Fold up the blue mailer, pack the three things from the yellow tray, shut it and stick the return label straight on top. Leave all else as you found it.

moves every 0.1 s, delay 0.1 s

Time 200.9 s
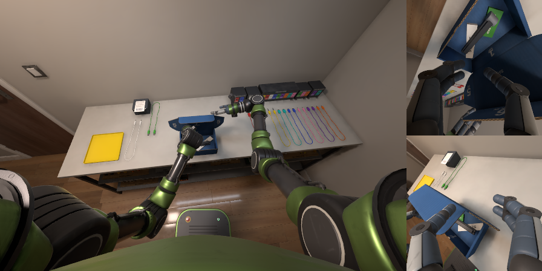C558 R524672402433561542569532565068t500457645i512542646m488542647e564636304 L491687365527589537429492570033t500526645i512475646m488475646e453656255 E500558

L488485498501487482500
L489485498501487482500
L489486498501487482500
L489486498500487482500
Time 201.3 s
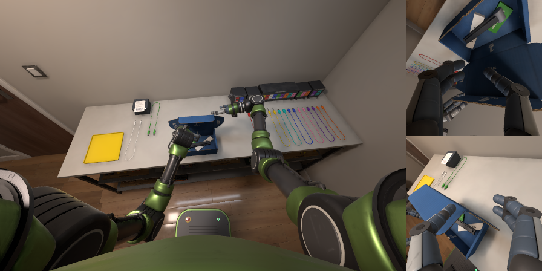C558 R524672402433561542569532565068t500457645i512542646m488542647e564636304 L487682365540581544419509558033t500526645i512475646m488475646e450657252 E500558

L489486499500487482500
L490487499500487482500
L490487500499487482500
L490487500499488482500
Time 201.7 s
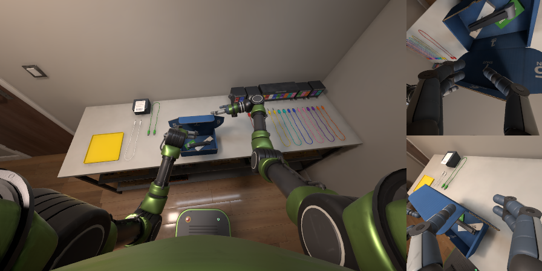C558 R524672402433561542569532565068t500457645i512542646m488542647e564636304 L483676365550569552414530542033t500526645i512475646m488475646e448657248 E500558

L490487500498488482500
L490488500498487482500
L490488500498487482500
L490489501498487483500
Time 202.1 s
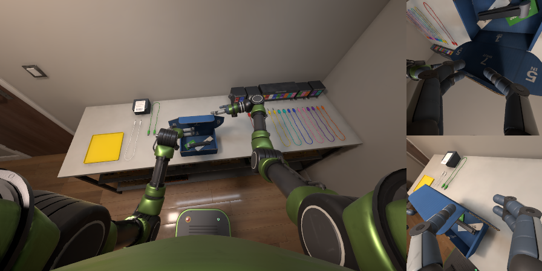C558 R524672402433561542569532565068t500457645i512542646m488542647e564636304 L480672365555559558417548530033t500526645i512475646m488475646e448657247 E500558

L490489501498488483500
L491489501497488482500t500501500i500499500m500499500
L491490500497488482500
L491491500496487482500i500498500m500498500
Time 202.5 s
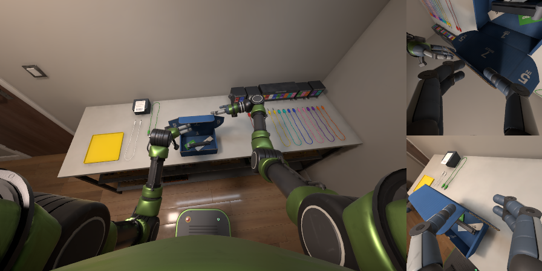C558 R524672402433561542569532565068t500457645i512542646m488542647e564636304 L477668366558549566427566516034t500526645i512475646m488475646e447657246 E500558

L490491500496487482500t500501500
L491491500496488483500
L493494500497492488500
hold
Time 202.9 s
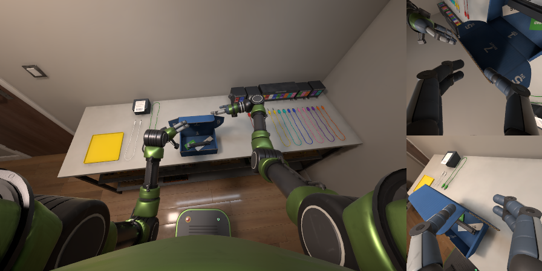C558 R524672402433561542569532565068t500457645i512542646m488542647e564636304 L474665367557540572441581502037t500527645i512474646m488473646e447657244 E500558

hold
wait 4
L501499498
hold
L501500499
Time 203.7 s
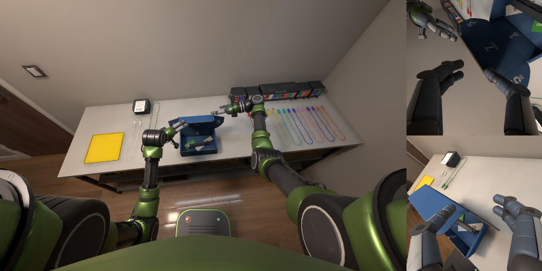C558 R524672402433561542569532565068t500457645i512542646m488542647e564636304 L473665367556539573444583500037t500527645i512473646m488473646e447657244 E500558

hold
hold
hold
L496497499499496494500t500501500
